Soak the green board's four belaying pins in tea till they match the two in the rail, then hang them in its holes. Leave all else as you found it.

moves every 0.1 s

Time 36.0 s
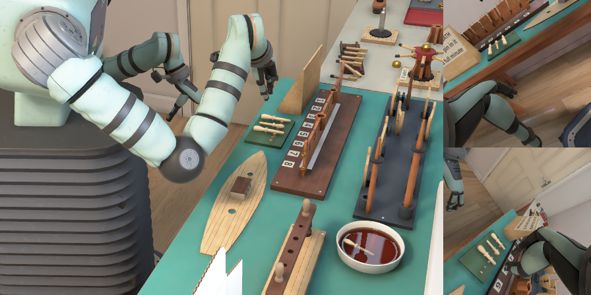C533 R522658554517598493539500592008t512524605i513554606m505537562e476654484 L474694584476596487403478511081t513510603i518411604m503410605e401675622

R489533524501497500500e491509503
R493528516
R496520509501499500500
R497511505
R498505502
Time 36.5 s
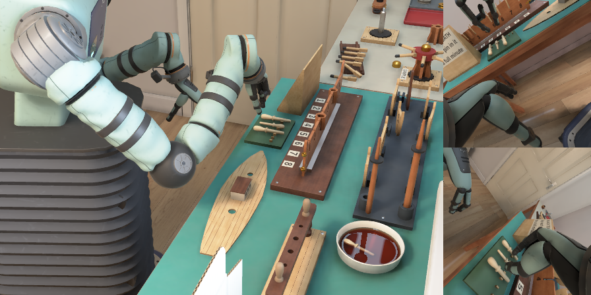C533 R519670562517598494536499593008t512524605i513554606m505537562e472659486 L474694584476596487403478511081t513510603i518411604m503410605e401675622

R498501501
R499500500
hold
hold
hold
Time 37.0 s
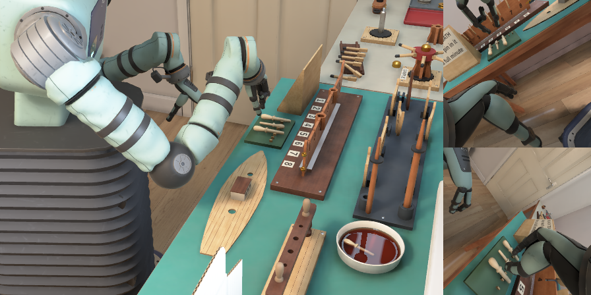C533 R519671562517598494536499593008t512524605i513554606m505537562e471659486 L474694584476596487403478511081t513510603i518411604m503410605e401675622

hold
R499498500
hold
R499498499
hold
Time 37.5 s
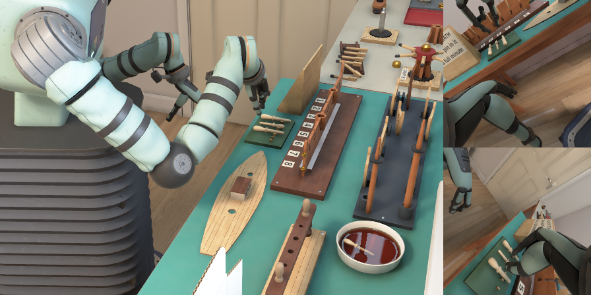C533 R519670562517598494536499593008t512524605i513554606m505537562e472659486 L474694584476596487403478511081t513510603i518411604m503410605e401675622

hold
hold
R498510497
R497520496
R498522497
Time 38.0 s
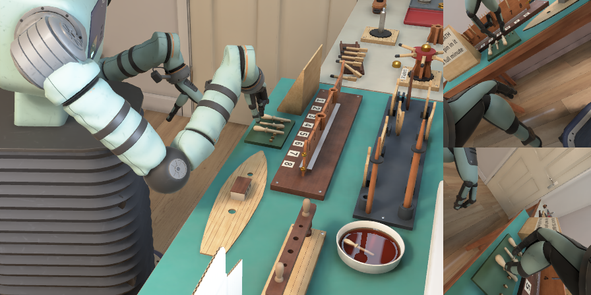C533 R519676561517598494536499593008t512524605i513554606m505537562e469661485 L474694584476596487403478511081t513510603i518411604m503410605e401675622

R499520498
R499515499
R499509499
R499504499
R499501500
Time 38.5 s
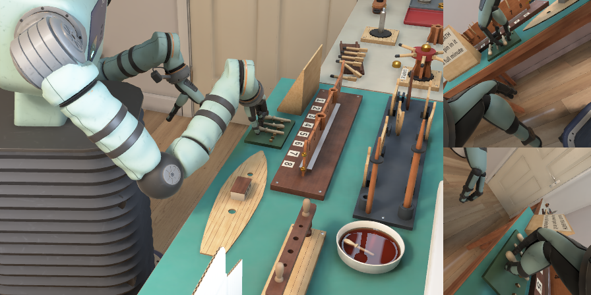C533 R519683560517598494536499593008t512524605i513554606m505537562e466663484 L474694584476596487403478511081t513510603i518411604m503410605e401675622

R499500500
hold
Rt500504500i500496500
Rt500506500i500494500
Rt501506500i501493500
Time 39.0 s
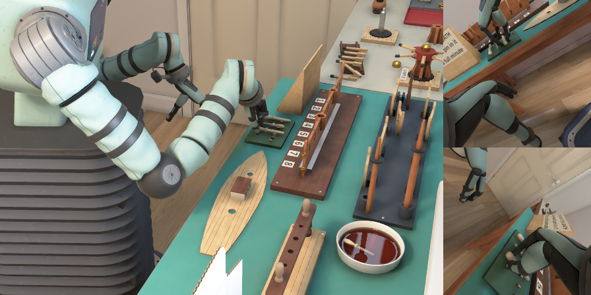C533 R519683560517598495536499593004t512527605i513551606m505537562e466663484 L474694584476596487403478511081t513510603i518411604m503410605e401675622

Rt500506500i501492500
Rt501503499i501495498
Rt501505498i501493497m500500498
Rt501506498m500500497
Rt501506498
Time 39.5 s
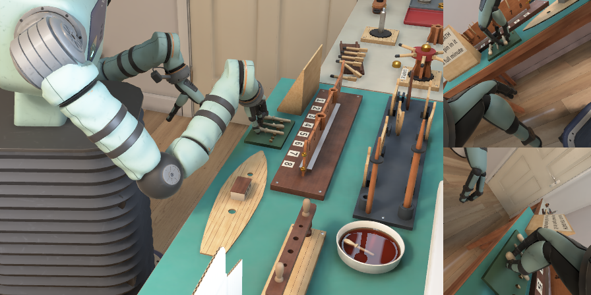C533 R519683560517598494536499593002t512528605i513549606m505537560e466663484 L474694584476596487403478511081t513510603i518411604m503410605e401675622

Rm500500497
hold
hold
R499487499
R500474499
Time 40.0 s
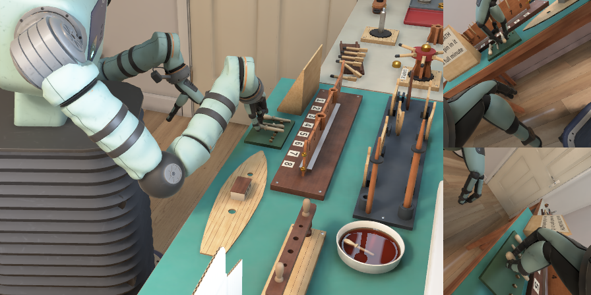C533 R519680560517598495536499593002t513528605i513549606m505537558e467663484 L474694584476596487403478511081t513510603i518411604m503410605e401675622

R501463495500501500500
R503455491500502500500
R506452485500504500500e519483498
R509453480500506500500e518482494
R512458472500507500500e517480487
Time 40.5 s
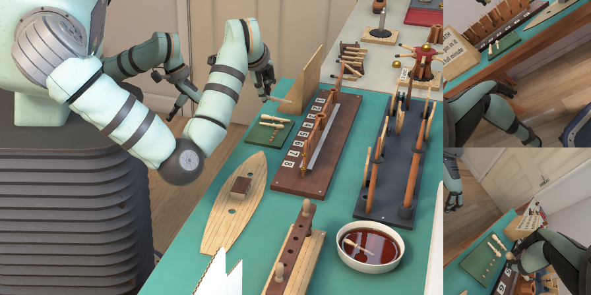C533 R522656552517598494543499590002t513528605i513549606m505537558e476654482 L474694584476596487403478511081t513510603i518411604m503410605e401675622

R515466465500508500500e513482481
R517479459500510500500e505489476
R519490455500511500500e498495474
R520496452500511500500e493498474
R519498452500511499500e491499475
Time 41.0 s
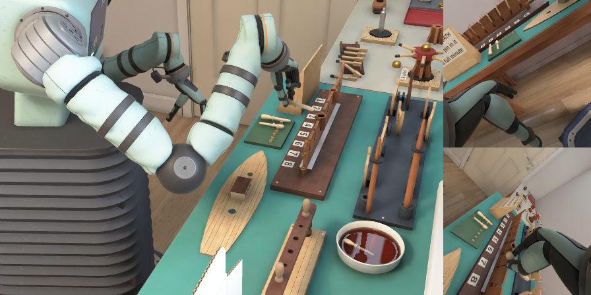C533 R533648528515599492560498580002t513528605i513549606m505537558e478649469 L474694584476596487403478511081t513510603i518411604m503410605e401675622

R517499452500511499500e490499476
R516499451500510500500e491499477
R516499451500510500500e491498479
R515499451499511499500e490498481
R514498451499511499500e490497482
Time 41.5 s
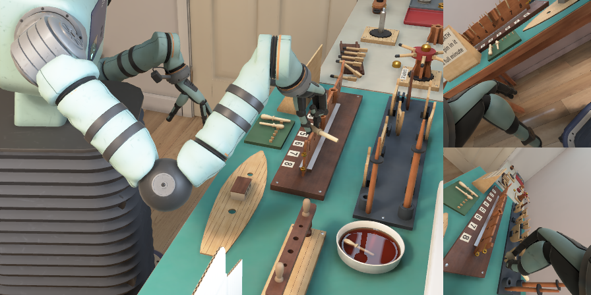C533 R542648500514598489575497566002t513528605i513549606m505537558e472648456 L474694584476596487403478511081t513510603i518411604m503410605e401675622

R513498451500510499500e491497483
R512498450500510499500e491497484
R512500450500510500500e492496486
R514507453499510500500e493499491
R517515459499510499500
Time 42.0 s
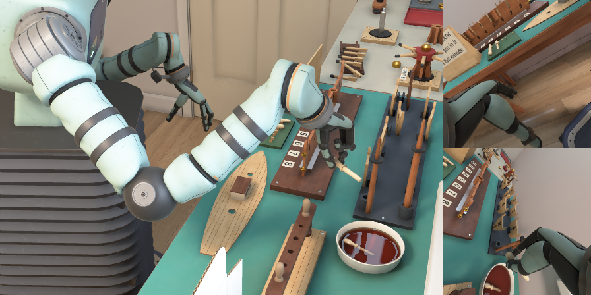C533 R549651472511599487586497551002t513528605i513549606m505537558e467647448 L474694584476596487403478511081t513510603i518411604m503410605e401675622

R520526470500510499500
R522535481500508499500
R520534491499506499500
R515528498499504499500
R509518502
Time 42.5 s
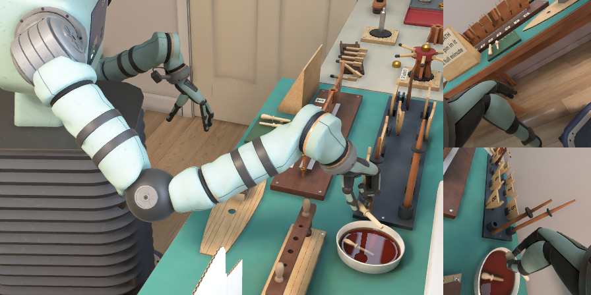C533 R560668464510599486591496541002t513528605i513549606m505537558e466650451 L474694584476596487403478511081t513510603i518411604m503410605e401675622

R505509502499501499500
R502504502
R501501501
R500500501500500500500
hold
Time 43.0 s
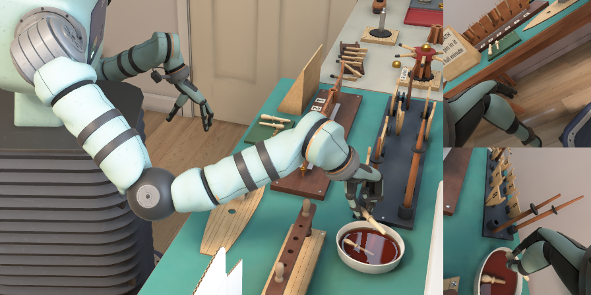C533 R561671464511598486592496540002t513528605i513549606m505537558e467651453 L474694584476596487403478511081t513510603i518411604m503410605e401675622

hold
hold
hold
R498509501499500500500
R497521501498499500500
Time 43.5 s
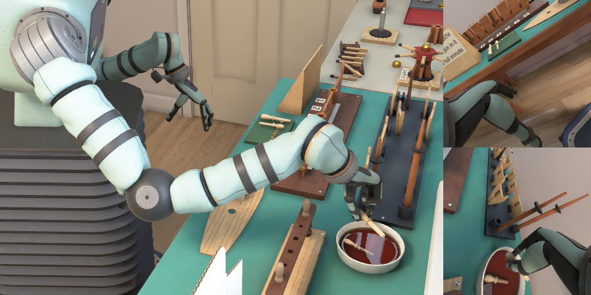C533 R561674464511598485592496540002t513528605i513549606m505537558e466651453 L474694584476596487403478511081t513510603i518411604m503410605e401675622

R497524500
R498521500
R499514501
R499509501
R498505500
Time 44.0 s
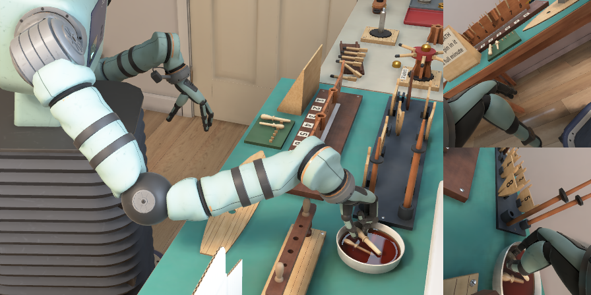C533 R560684464511598484591497541002t513528605i513549606m505537558e464654454 L474694584476596487403478511081t513510603i518411604m503410605e401675622

R498502500
hold
Rm500500499
Rt500503499i500496499m500499500
Rt500500499i500501499m500499503
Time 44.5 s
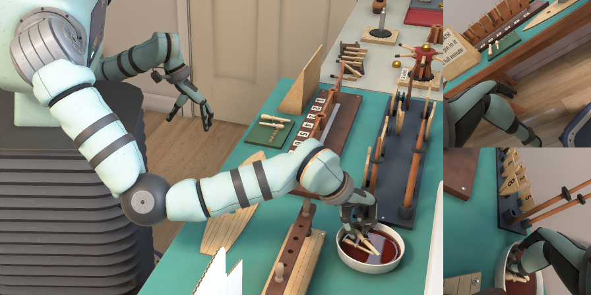C533 R560684464511598484591497541003t513528605i513549606m506537558e464655454 L474694584476596487403478511081t513510603i518411604m503410605e401675622

Rt500498500i500503500m500500504
Rt500498500i499504500m500500504
hold
Ri500502500
hold
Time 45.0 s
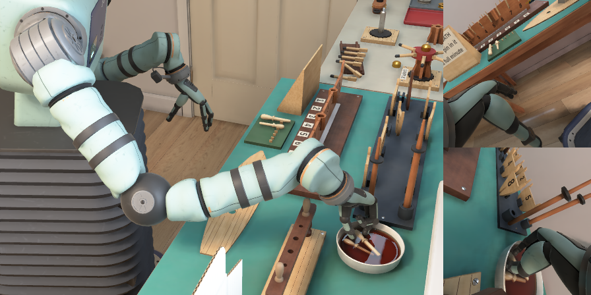C533 R560684464511598484591497541006t512526604i513553605m506536562e464655454 L474694584476596487403478511081t513510603i518411604m503410605e401675622

hold
hold
R499489501
R499478501t500498500i499501500
R495467502500499500500e505494498
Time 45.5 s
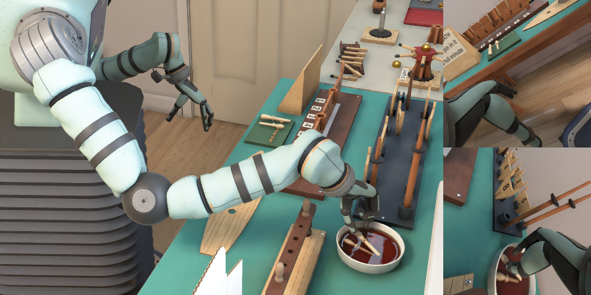C533 R560678465511598484591497541007t512525604i513554605m506536562e464653454 L474694584476596487403478511081t513510603i518411604m503410605e401675622

R490460504500498500500i500501500
R486455507500497500500
R482452511500495501500
R480454519500494501500
R481460528500493501500
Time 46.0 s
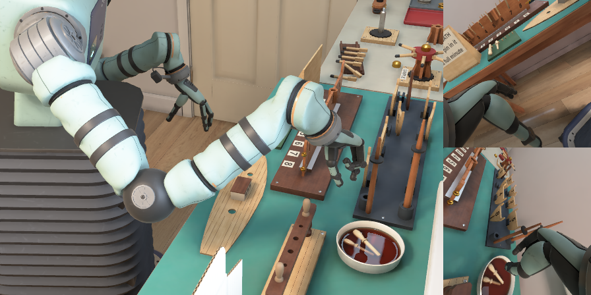C533 R552654472512598485587497548009t512524605i513554605m506536562e466649449 L474694584476596487403478511081t513510603i518411604m503410605e401675622

R483472539500492501500
R486483546500491501500e512498512
R488491550500490501500e512502518
R489497552500490501500
R489498552501491501500
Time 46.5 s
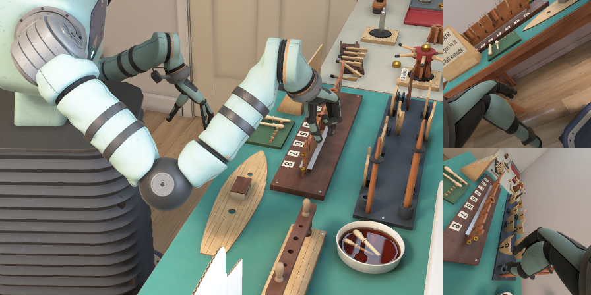C533 R545648498513598486578498563009t512524605i513554605m506536562e472647455 L474694584476596487403478511081t513510603i518411604m503410605e401675622

R488498552501491501500
R487498552500490500500e511503525
R487499551500490500500e511504527
R486499551501490501500e510501527
R486498550501490501500e510500527
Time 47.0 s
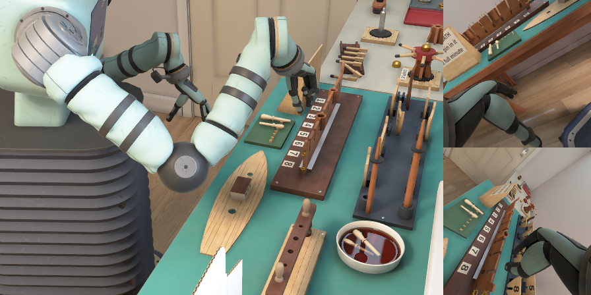C533 R539648527514598489565499576009t512524605i513554605m506536562e478648469 L474694584476596487403478511081t513510603i518411604m503410605e401675622

R485498549500490500500e509499528
R484499549500491500500e508499529
R483498550500490500500e507498530
R482500549500490501500e505498530
R483508547501491501500e501501527
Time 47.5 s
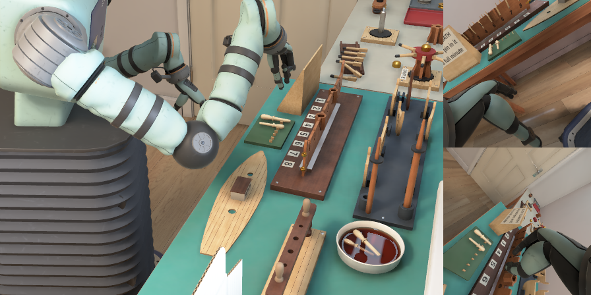C533 R530649555515598491550500587009t512524604i513554605m506536562e483647485 L474694584476596487403478511081t513510603i518411604m503410605e401675622

R484517544501491500500e501499518
R485527538500491500500e501499508
R487534531501493500500e499501504
R491533522501495500500e500500500
R494527515501496500500e499500500
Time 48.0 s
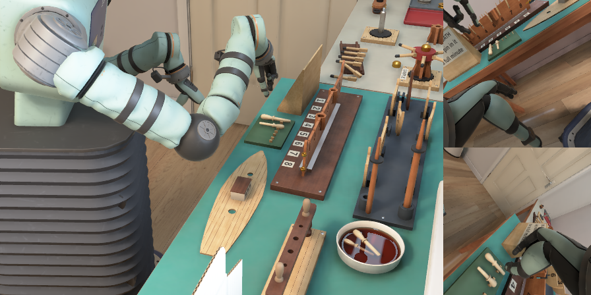C533 R524665573516598492538501593009t512524605i513554605m506536562e483646491 L474694584476596487403478511081t513510603i518411604m503410605e401675622

R496518508e497503501
R497511504
R498505502500499500500
R499501501
hold
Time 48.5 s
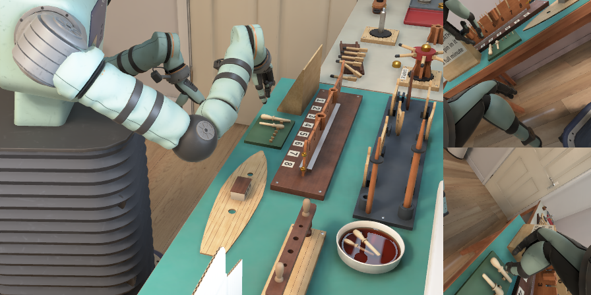C533 R524670575516598493536501593009t512524605i513554605m506536562e482648492 L474694584476596487403478511081t513510603i518411604m503410605e401675623

R499499499
hold
hold
hold
hold
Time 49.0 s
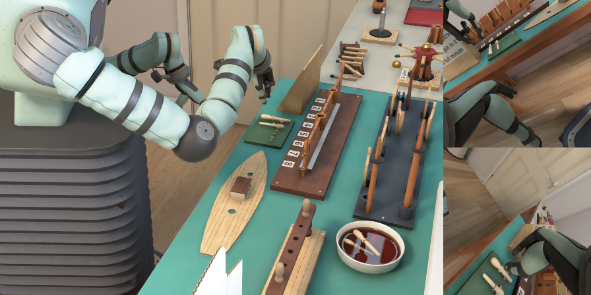C533 R523670575516598493536500593009t512524605i513554605m506536562e482648491 L474694584476596487403478511081t513510603i518411604m503410605e401675623

R500510498
R500520498
R499522498e497505495
R499519499501500500500e501500493
R499515499e501500496
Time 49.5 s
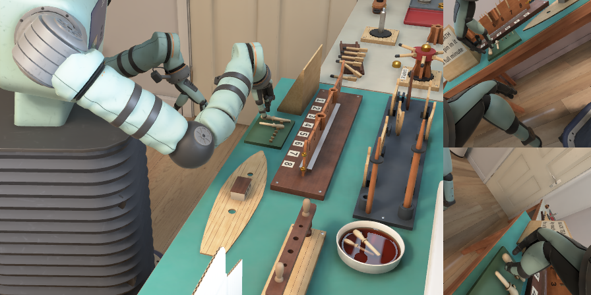C533 R524681575516599494536500593009t512524605i513554605m506536562e481650489 L474694584476596487403478511081t513510603i518411604m503410605e401675622

R499509499
R499504499
R499501500
R499500500
hold
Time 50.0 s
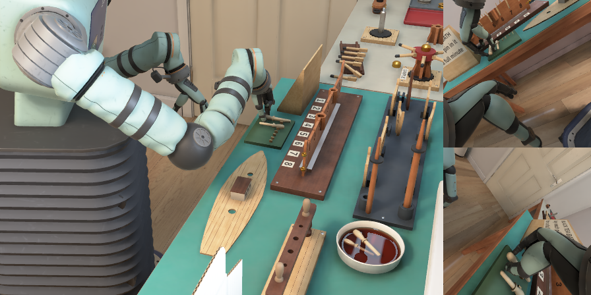C533 R524683575516599494536500593009t512524605i513554605m506536562e480650489 L474694584476596487403478511081t513510603i518411604m503410605e401675622

hold
Rt500505500i500495500
hold
Rt500505500i500494500
Rt501505500i501494500
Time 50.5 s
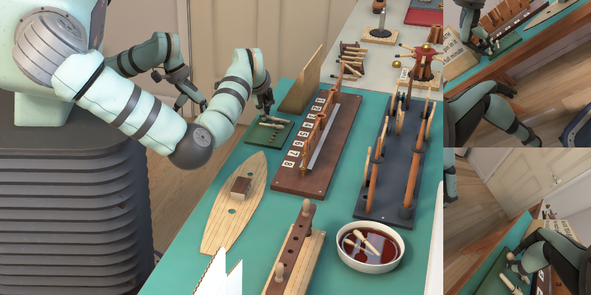C533 R524683575516599494536500593003t512528605i513551606m506536562e480650489 L474694584476596487403478511081t513510603i518411604m503410605e401675622

Rt501502499i501496499
Rt501504499i501494498m500500498
Rm500500497
Rt500508498i501493498
Rt500507498m500500497
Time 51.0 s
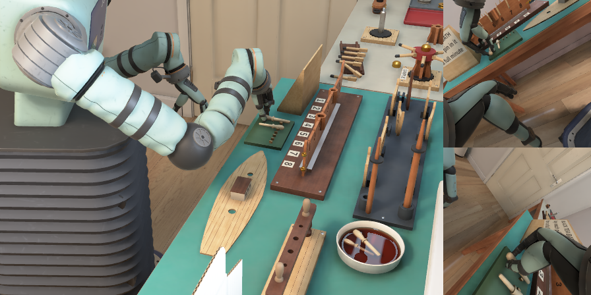C533 R524683575516599494536500593002t513528605i513549606m506536559e480650489 L474694584476596487403478511081t513510603i518411604m503410605e401675622

hold
hold
R499487499
R500474498
R501463495499500500500
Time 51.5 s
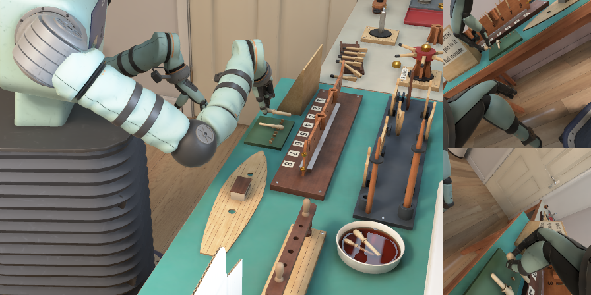C533 R524676574516599494536500593002t512528605i513549606m506537558e482648489 L474694584476596487403478511081t513510603i518411604m503410605e401675622

R502456490499499500500
R503453484499498500500
R505454478499498501500
R508459470498498501500
R510466463498498501500
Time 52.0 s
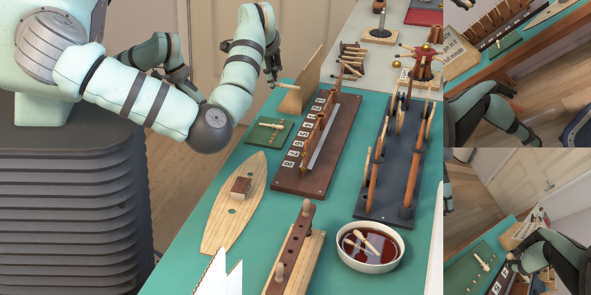C533 R527653562516598492533503594002t512528605i513549606m506537558e489636481 L474694584476596487403478511081t513510603i518411604m503410605e401675622

R511477457498498501500
R512488452498497501500e495494467
R512495449498497501500e491498467
R512498449498497500500e490498468
R512499450497497500500e489497470
